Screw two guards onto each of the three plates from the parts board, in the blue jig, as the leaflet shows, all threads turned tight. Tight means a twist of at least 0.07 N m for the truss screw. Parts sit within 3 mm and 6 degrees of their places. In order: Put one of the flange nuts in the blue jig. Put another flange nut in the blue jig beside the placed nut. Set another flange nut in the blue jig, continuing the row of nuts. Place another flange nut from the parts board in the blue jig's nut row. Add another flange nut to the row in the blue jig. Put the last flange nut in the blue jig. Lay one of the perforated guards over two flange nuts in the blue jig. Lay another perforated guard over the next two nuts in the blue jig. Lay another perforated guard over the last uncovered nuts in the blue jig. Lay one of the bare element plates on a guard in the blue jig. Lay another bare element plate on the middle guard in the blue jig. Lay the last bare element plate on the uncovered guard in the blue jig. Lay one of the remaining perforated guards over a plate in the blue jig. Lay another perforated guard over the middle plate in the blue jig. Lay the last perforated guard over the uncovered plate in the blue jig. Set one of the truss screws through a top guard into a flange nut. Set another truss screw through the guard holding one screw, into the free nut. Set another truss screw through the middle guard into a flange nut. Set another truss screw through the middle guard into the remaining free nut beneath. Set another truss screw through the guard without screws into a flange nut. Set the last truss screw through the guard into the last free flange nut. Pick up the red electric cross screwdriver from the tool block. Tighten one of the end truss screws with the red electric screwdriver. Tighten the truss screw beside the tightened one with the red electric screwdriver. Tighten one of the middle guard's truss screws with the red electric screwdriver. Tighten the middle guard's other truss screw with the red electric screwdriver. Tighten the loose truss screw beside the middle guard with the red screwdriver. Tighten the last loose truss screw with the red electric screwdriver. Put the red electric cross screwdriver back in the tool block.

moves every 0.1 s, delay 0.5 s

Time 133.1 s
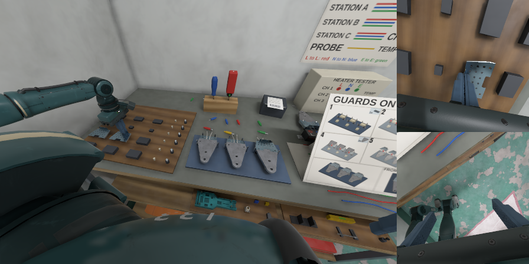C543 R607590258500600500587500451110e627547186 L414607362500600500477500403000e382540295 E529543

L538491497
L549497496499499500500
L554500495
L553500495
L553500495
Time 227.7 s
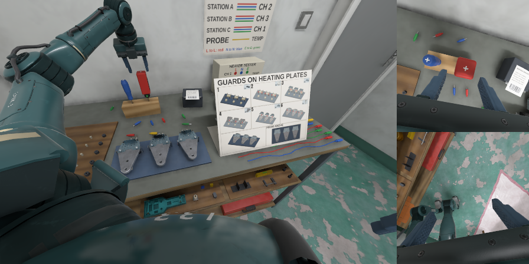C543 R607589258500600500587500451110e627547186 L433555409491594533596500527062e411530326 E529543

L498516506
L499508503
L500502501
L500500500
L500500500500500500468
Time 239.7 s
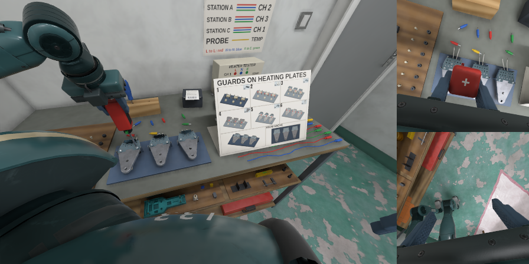C543 R607589258500600500587500451110e626547187 L438560335491593536597500524042e378529282 E529543

L501514502
hold
hold
hold
hold
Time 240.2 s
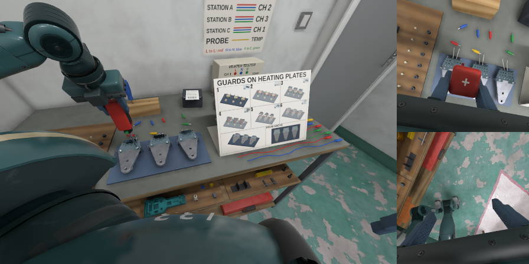C543 R607589258500600500587500451110e626547187 L438560335491593536597500523042e378529282 E529543

hold
hold
hold
hold
hold
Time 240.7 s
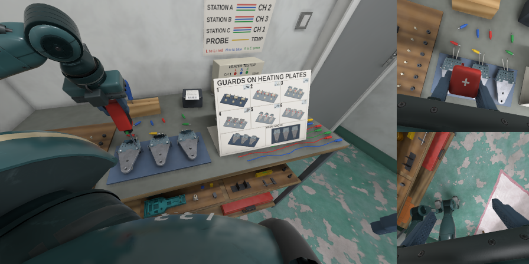C543 R607589258500600501587500451110e626547187 L438560335491593536597500524042e378529282 E529543

hold
hold
hold
hold
hold
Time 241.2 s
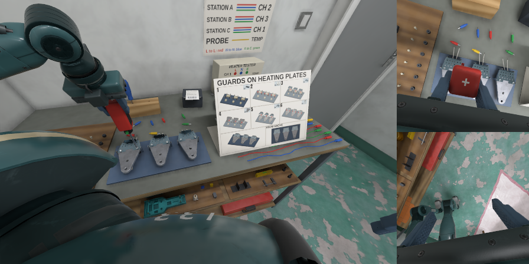C543 R607589258500600500587500451110e626547187 L438560335491593536597500524042e378529282 E529543

hold
hold
hold
hold
L501506502
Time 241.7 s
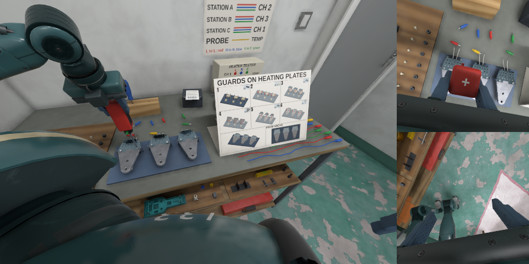C543 R607589258500600500587500451110e626547187 L438561335491593536597500526042e378529282 E529543

L501502501499503500500
L501501501499497500500
L502500501500491500500
L502500501500488500500
L501499501500487499500
L500498500500491499500e503499507
L501497500
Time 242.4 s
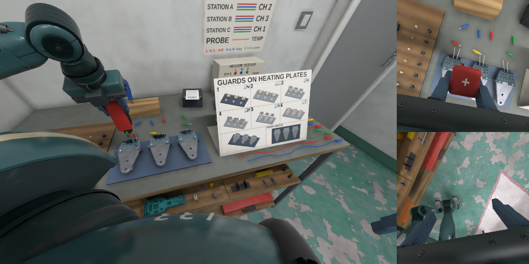C543 R607588258500600500587500451110e627547186 L438560334490593535596500528042e378529284 E529543

hold
hold
hold
L505493501500503500500e503498506
L510487502500505500500e507506518
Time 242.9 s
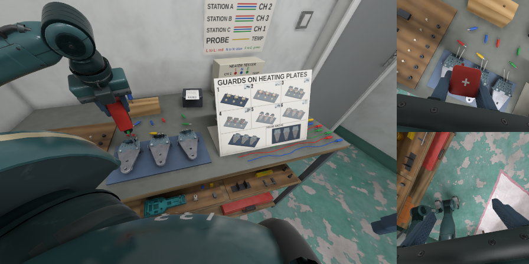C543 R607588258500600500587500451110e627547186 L438560335483593532589500546042e381530290 E529543

L511491502500505500500
L509497502501505500500
L508499502501505500500
L509499502500504500500
L509500502500504500500
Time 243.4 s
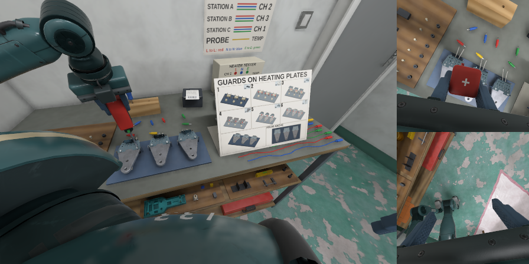C543 R607588258500600500587500451110e627547186 L440558335484593533590500544042e382531294 E529543

L505501502500503499500e499491495
L504500501500503500500e492461477
L510498501501505501500e499445476
L519500503501509501500e506451486
L519502504501509501500
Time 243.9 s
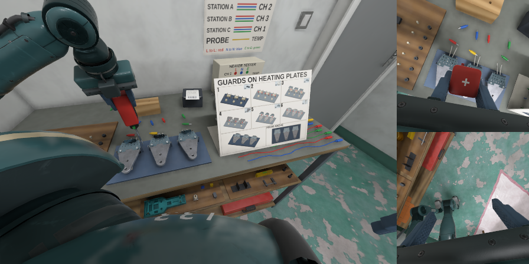C543 R607588258500600500587500451110e627547186 L445556336488593534594499535042e386537302 E529543

L510502503500505500500
hold
hold
hold
L500501499
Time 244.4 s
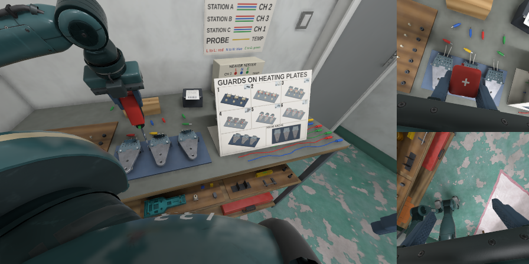C543 R607589258500600500587500451110e626547186 L451557338491593535597500526042e386516294 E529543

L500503499
L499506499
L500507500
L500508500
L501511500
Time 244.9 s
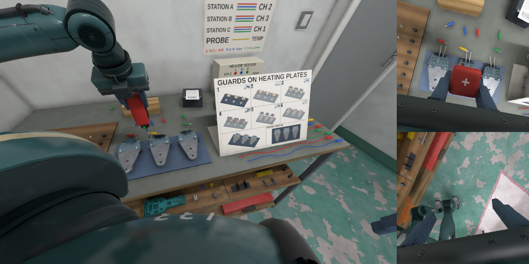C543 R607589258500600500587500451110e627547186 L452558338492593535597500523042e386516295 E529543

L501512501
hold
L500512502
hold
hold
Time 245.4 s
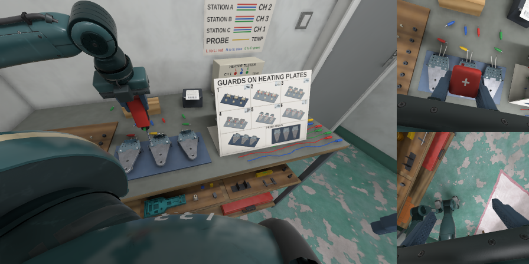C543 R607589258500600500587500451110e626547187 L452560338491593536597500523042e386518295 E529543

L501512502
hold
L501512502
hold
L500513502
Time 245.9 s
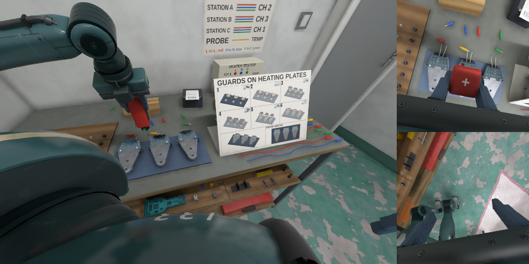C543 R607589258500600500587500451110e626547187 L452560338491593536597500523042e385519296 E529543

hold
hold
L501513502
hold
hold
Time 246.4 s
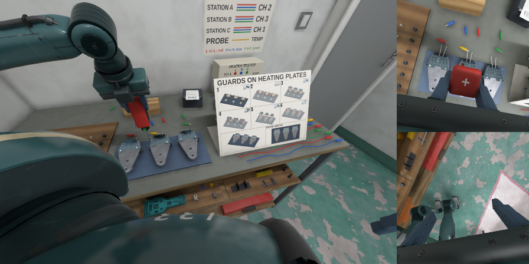C543 R607589258500600500587500451110e626547187 L452560338491593536597500523042e385519296 E529543

hold
hold
hold
hold
hold
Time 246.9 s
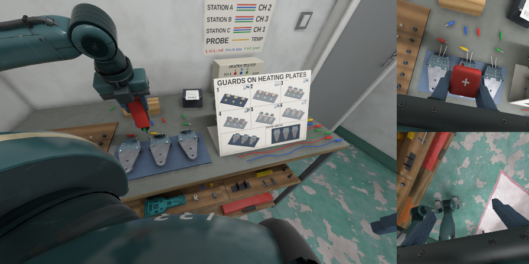C543 R607589258500600500587500451110e626547187 L452560338491593537597500523042e385519296 E529543

hold
hold
hold
hold
hold
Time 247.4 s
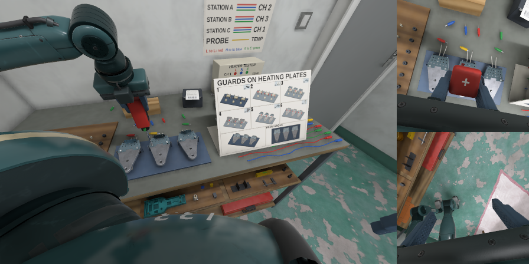C543 R607589258500600500587500451110e626547187 L452561338491593537597500523042e385519296 E529543

hold
L501511501
hold
hold
hold
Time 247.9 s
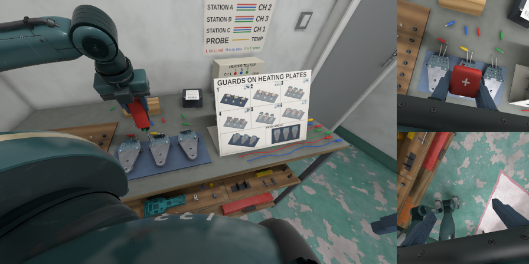C543 R607589258500600500587500451110e626547187 L452561338491593536597500524042e385519296 E529543

hold
hold
hold
L501506501
L501502501
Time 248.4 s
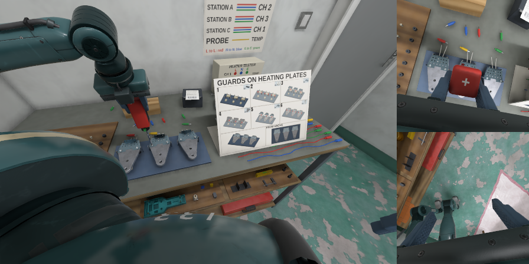C543 R607589258500600500587500451110e626547187 L452561338491592537597500525042e386519296 E529543

L501501501498495499500
L501500500499488499500
L502499499500486499500
L502499500500486499500
L501498500500491499500
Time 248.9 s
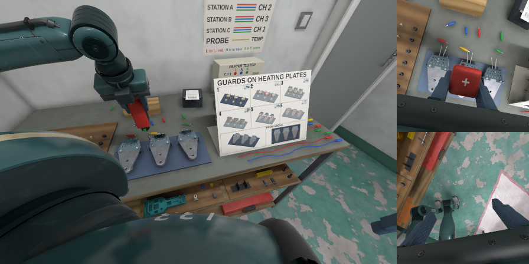C543 R607589258500600500587500451110e627547186 L452561338491593537597500524042e386518295 E529543

L501497500
hold
L501498500500500499500
hold
hold
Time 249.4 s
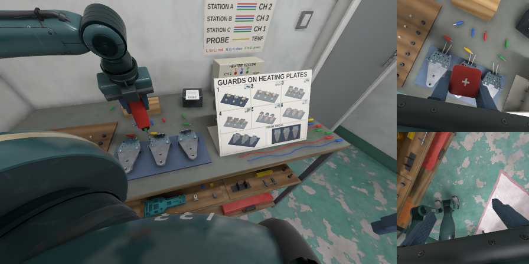C543 R607588258500600500587500451110e627547186 L452561338483593533590500545042e390508295 E529543

L506493501500503500500
L513487503500506500500
L523489505501510500500
L531496507501515500500
L528502507501514500500
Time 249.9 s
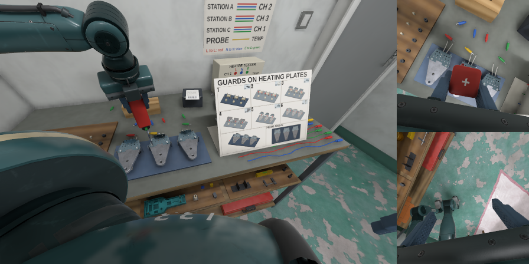C543 R607588258500600500587500451110e627547186 L452560338483593533589500546042e390508295 E529543

L520504505501510500500
L510502502
hold
L500499500500500500500
hold
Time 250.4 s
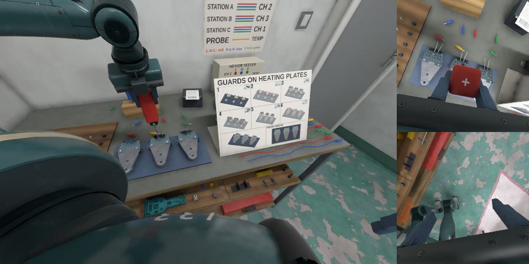C543 R607589258500600500587500451110e627547186 L463557341490593535596500529042e398499299 E529543

L500500500
L499502499
L498504499
L498505499
L499507499
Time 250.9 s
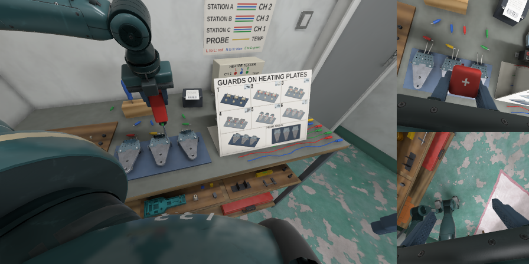C543 R607589258500600500587500451110e627547186 L467558341492593536597499523042e400498300 E529543

L500508499
L500511500
hold
L499511501
L499512501
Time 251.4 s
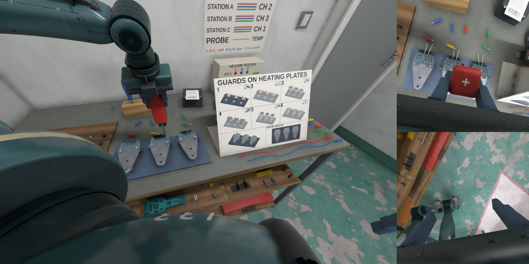C543 R607589258500600500587500451110e627547186 L466560341492593537597499523042e399499300 E529543

hold
hold
hold
hold
L499512502
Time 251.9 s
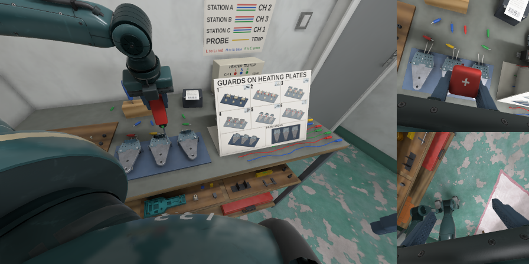C543 R607589258500600500587500451110e626547187 L467560341492592538597499523042e400498301 E529543

hold
hold
L499512501
L499513501
hold
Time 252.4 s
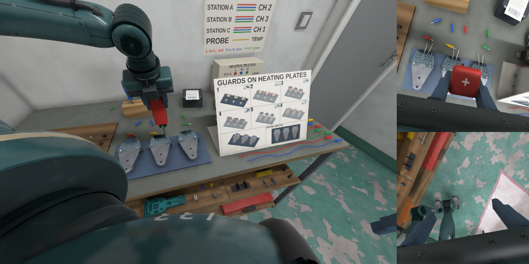C543 R607589258500600500587500451110e626547187 L467560341492592538597499523042e400498301 E529543

hold
hold
hold
hold
hold
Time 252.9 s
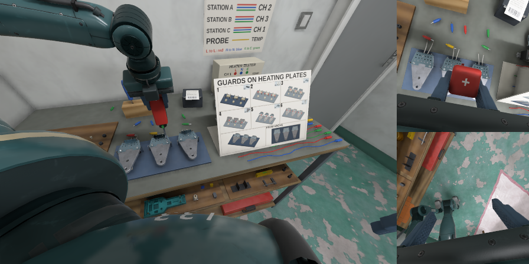C543 R607589258500600500587500451110e626547187 L467560341492592538597499523042e400498301 E529543

hold
hold
hold
hold
hold
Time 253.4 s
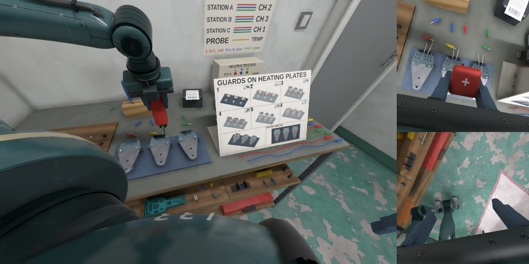C543 R607589258500600500587500451110e626547187 L467561341492592538597500523042e400498301 E529543

hold
hold
hold
hold
hold
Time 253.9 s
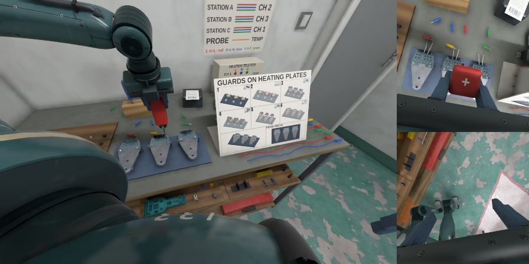C543 R607589258500600500587500451110e627547187 L467561341491592538597500523042e400498301 E529543

hold
hold
hold
L499506501
L499502501499503500500
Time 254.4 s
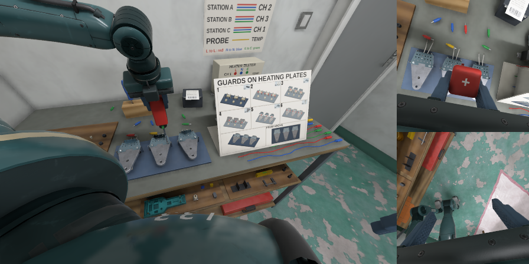C543 R607589258500600500587500451110e627547187 L467561341491592537597499526042e400498301 E529543

L500501501499497500500
L500501500499490500500
L501500500500487500500
L500499500500487500500
L500498500499492500500
L500497500
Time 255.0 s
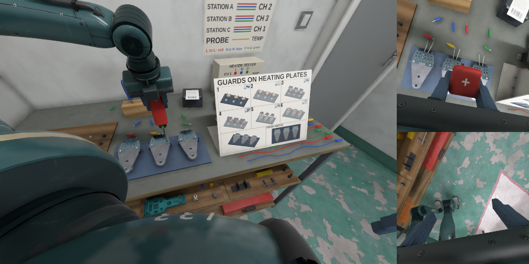C543 R607588258500600500587500451110e627547186 L466561341490593536596499529042e401497300 E529543

hold
hold
hold
L505492501501502500500
L512486503501505500500
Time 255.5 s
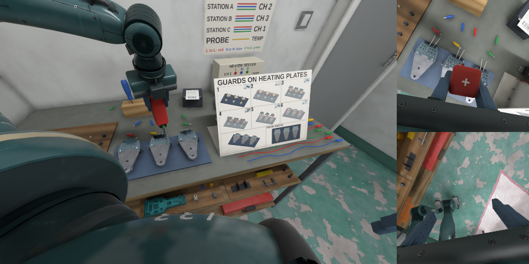C543 R607588258500600500587500451110e627547186 L467560341484593533589500546042e406493301 E529543

L522489505500511501500
L530497507500515501500
L527502508501513500500
L520503505501509500500
L510502502500505500500
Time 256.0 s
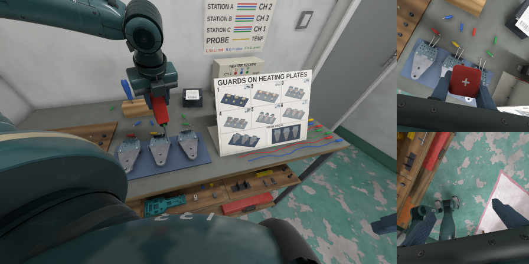C543 R607588258500600500587500451110e627547186 L469557342485593534591499542042e407491301 E529543

L503500501
hold
hold
L500501499
L500504500
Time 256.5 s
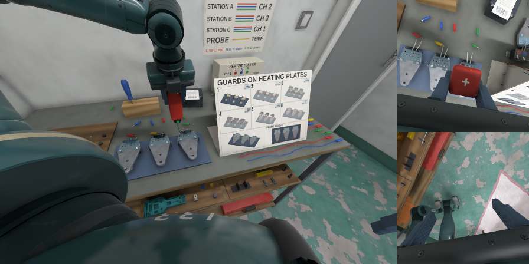C543 R607589258500600500587500451110e627547186 L481558345491593537597500524042e415488305 E529543

L500506500
L500507500
L500508500
L500511500
hold
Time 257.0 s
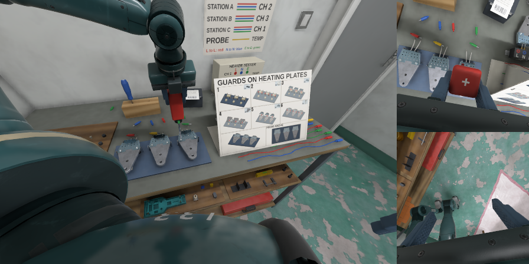C543 R607589258500600500587500451110e627547186 L481559345491593536597500523042e416488305 E529543

L499512502
hold
hold
hold
L499512502
